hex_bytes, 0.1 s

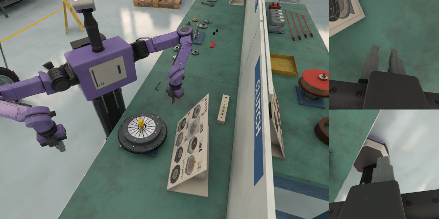R -468 716 456, 0 100 1, -91 1 -41, 0. L 42 810 822, -1 100 -1, -76 0 65, 21. Base. Camera 927, -2 73 69, 100 2 0

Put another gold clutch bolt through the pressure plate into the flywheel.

800800800800800800FFF6C476C8378047FC79FC6B800800800
